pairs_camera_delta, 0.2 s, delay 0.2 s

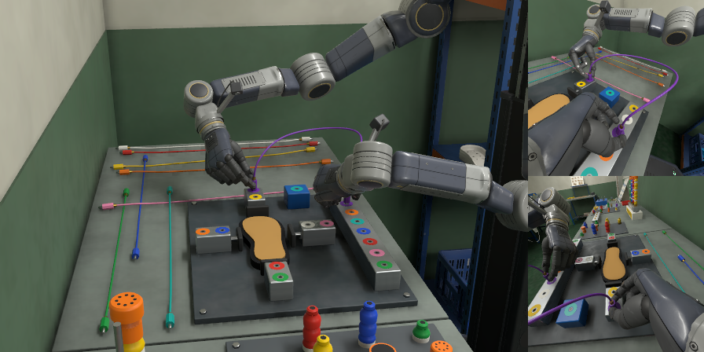R -27 12 1356, 67 72 18, -21 41 -89, 0, tips 12 37 124, 16 59 125, 7 45 62, -10 43 56, -22 42 51. L 169 36 1279, 38 43 82, 85 19 -49, 11, tips 15 -28 124, 15 -66 125, 6 -43 72, -10 -41 63, -22 -40 57. Base. Camera 593, 0 -93 -38

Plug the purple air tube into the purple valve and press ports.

R: position x=+2 y=+4 z=+2 rotation rx=+0.3 ry=+0.0 rz=-0.1 grip=-1 thumb thumb_x=+4 thumb_y=+21 thumb_z=-9 index index_x=+3 index_y=-21 index_z=-9 middle middle_x=+0 middle_y=+0 middle_z=+0 ring ring_x=+0 ring_y=+0 ring_z=+0 little little_x=+0 little_y=+0 little_z=+0 | L: position x=+1 y=-12 z=-1 rotation rx=-3.4 ry=+0.6 rz=-0.3 grip=-10 thumb thumb_x=+1 thumb_y=-10 thumb_z=-2 index index_x=+1 index_y=+9 index_z=-2 middle middle_x=+0 middle_y=+0 middle_z=+2 ring ring_x=+0 ring_y=+1 ring_z=+4 little little_x=+1 little_y=+1 little_z=+3 | base forward=+0 left=+0 turn_left=+0.0
